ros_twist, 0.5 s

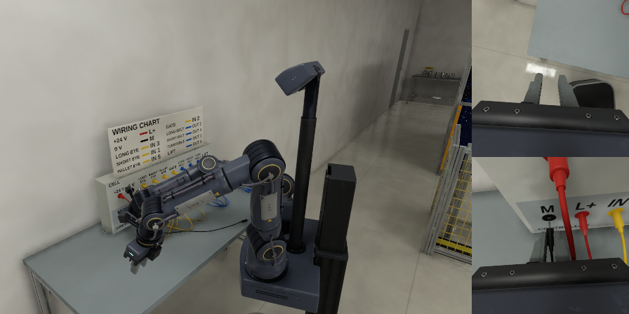R 764 -19 86, 66 -25 -71, -35 -94 0, 11. L 408 409 254, 36 -8 -93, -20 -98 0, 26. Base. Camera -48 1029 890, 24 -90 -37, -96 -27 2

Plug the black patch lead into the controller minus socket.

right_twist: {linear: {x: 0.029, y: -0.012, z: 0.000}, angular: {x: 0.00, y: 0.00, z: 0.00}}
right_gripper: {position: 0.000}
left_twist: {linear: {x: 0.000, y: 0.000, z: 0.000}, angular: {x: 0.00, y: 0.00, z: 0.00}}
left_gripper: {position: 0.026}
cmd_vel: {linear: {x: 0.000, y: 0.000}, angular: {z: 0.000}}
